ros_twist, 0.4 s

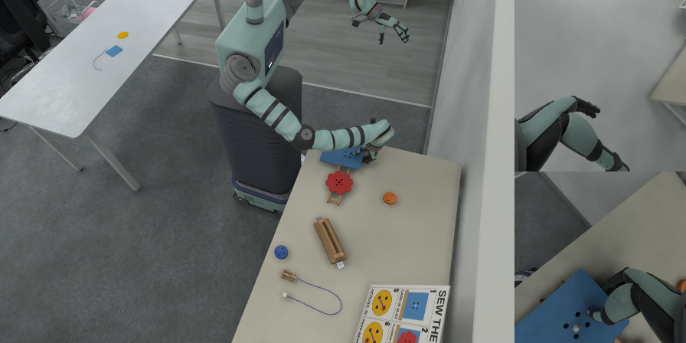R 501 -142 21, -71 -2 -71, 71 2 -71, 12, tips 13 27 105, 18 52 105, 4 51 104. L 499 239 300, 41 -9 -91, -89 19 -42, 81, tips 13 10 103, 18 -89 104, 3 -90 105. Base. Camera 549 -959 1149, -31 45 -84, 91 40 -12

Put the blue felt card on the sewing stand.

right_twist: {linear: {x: 0.002, y: 0.000, z: -0.002}, angular: {x: 0.00, y: 0.00, z: 0.00}}
right_gripper: {position: 0.000}
right_thumb: {thumb_x: 0.002, thumb_y: 0.031, thumb_z: -0.011}
right_index: {index_x: -0.002, index_y: -0.021, index_z: -0.006}
right_middle: {middle_x: 0.000, middle_y: -0.010, middle_z: -0.002}
left_twist: {linear: {x: 0.000, y: 0.000, z: 0.000}, angular: {x: 0.00, y: 0.00, z: 0.00}}
left_gripper: {position: 0.081}
left_thumb: {thumb_x: 0.000, thumb_y: 0.000, thumb_z: 0.000}
left_index: {index_x: 0.000, index_y: 0.000, index_z: 0.000}
left_middle: {middle_x: 0.000, middle_y: 0.000, middle_z: 0.000}
cmd_vel: {linear: {x: 0.000, y: 0.000}, angular: {z: 0.000}}
